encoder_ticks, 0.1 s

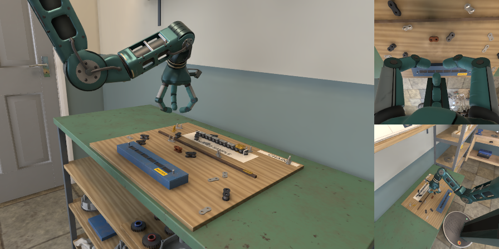R joints 9 15 102 38 -98 122, 475 1 160, 0 0 -100, -50 -87 0, 29, tips 0 -22 137, 20 11 136, -20 11 136. Torso joints 811. Base. Camera -4 -648 368, 60 74 -30, 78 -62 3
2155,2214,3203,2475,932,3436,29,0,-22,137,20,11,136,-20,11,136,811,0,0,2048

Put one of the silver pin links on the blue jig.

2155,2213,3206,2475,931,3436,29,0,-23,137,20,11,136,-20,11,136,811,0,0,2048
